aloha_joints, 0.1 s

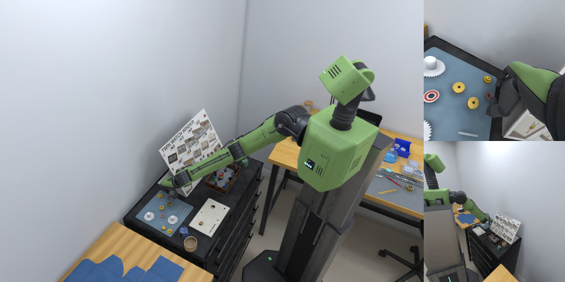R joints 4 37 66 -63 79, 407 -561 909, 0 -1 -100, 19 -98 1, 18, tips 17 24 106, 17 70 108, 6 43 74, -10 40 66. Torso joints 926. Base. Camera 872 346 2147, -48 -59 -66, -78 62 2
[0.073, 0.643, 1.148, -1.094, 1.371, 0.19, 0.017, 0.024, 0.106, 0.017, 0.070, 0.108, 0.006, 0.043, 0.074, -0.010, 0.040, 0.066, 0.926, 0.000, 0.000, 0.000]

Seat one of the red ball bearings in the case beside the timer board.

[0.078, 0.635, 1.113, -1.050, 1.358, 0.19, 0.017, 0.024, 0.106, 0.017, 0.069, 0.108, 0.006, 0.043, 0.075, -0.010, 0.040, 0.066, 0.926, 0.000, 0.000, 0.000]
